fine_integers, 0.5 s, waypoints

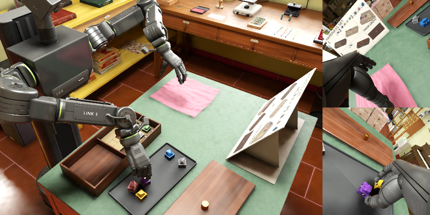R 616 -143 878, 0 0 -100, 92 -39 0, 23, tips 13 14 104, 13 63 105, 6 36 62, -8 34 55, -18 33 50. L 461 259 970, 0 0 -100, -100 0 0, 81, tips 13 10 103, 18 -89 104, 3 -90 105, -11 -90 102, -24 -88 86. Base. Camera 984 -570 1630, -44 63 -64, 82 57 0
61611,-14336,87780,26209,17281,-59,2279,1265,1437,10442,1252,6345,10504,556,3608,6182,-823,3392,5531,-1769,3262,4998,46128,25948,97005,22204,-22194,-8,8060,1265,1037,10329,1772,-8905,10425,337,-8955,10525,-1053,-9011,10210,-2366,-8789,8573,0,0,0

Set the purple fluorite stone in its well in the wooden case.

62233,-14467,84348,26157,17392,57,2322,1276,1446,10444,1250,6332,10504,557,3646,6138,-829,3394,5489,-1746,3255,5003,46150,25941,96992,22202,-22193,-15,8060,1265,1037,10329,1772,-8905,10425,337,-8955,10525,-1053,-9011,10210,-2366,-8789,8573,12,-12,0
